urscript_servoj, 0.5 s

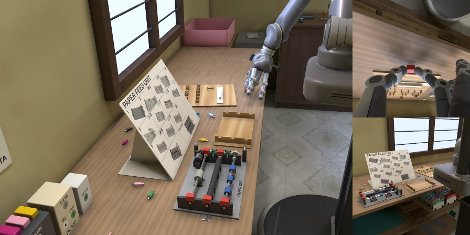R joints 89 46 42 130 -16 14 -162, 416 -245 40, 38 22 -90, -40 91 5, 17, tips 0 -23 176, 30 113 166, 0 18 178, -30 111 168. Torso joints 783. Base. Camera 147 1275 686, 35 -81 -46, -93 -37 -6
servoj([1.5531, 0.7971, 0.7312, 2.2639, -0.2751, 0.2396, -2.8233])
rq_move(226)
set_thumb([0.000, -0.023, 0.176])
set_index([0.030, 0.113, 0.166])
set_middle([0.000, 0.018, 0.178])
set_ring([-0.030, 0.111, 0.168])
set_torso([0.783])
set_base([0.000, 0.000, 0.0000])

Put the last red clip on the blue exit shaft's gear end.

servoj([1.5886, 0.7749, 0.7768, 2.2717, -0.3209, 0.2758, -2.7834])
rq_move(251)
set_thumb([0.000, -0.020, 0.175])
set_index([0.030, 0.107, 0.170])
set_middle([0.000, 0.012, 0.176])
set_ring([-0.030, 0.107, 0.170])
set_base([0.000, 0.000, -0.0001])
